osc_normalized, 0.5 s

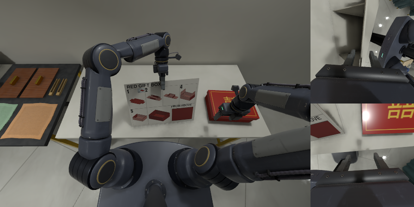R 291 -359 192, 0 0 -100, 0 -100 0, 70. L 465 -40 245, -49 -5 -87, -86 -10 49, 44. Base. Head 0 60. Camera 40 -1 778, 50 0 -87, 0 -100 0

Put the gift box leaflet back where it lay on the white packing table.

[0.000, 0.000, 0.000, 0.000, 0.000, 0.000, -0.27, 0.067, 0.008, 0.119, 0.000, 0.000, 0.000, 0.21, 0.000, 0.000, 0.000, 0.000, 0.000]
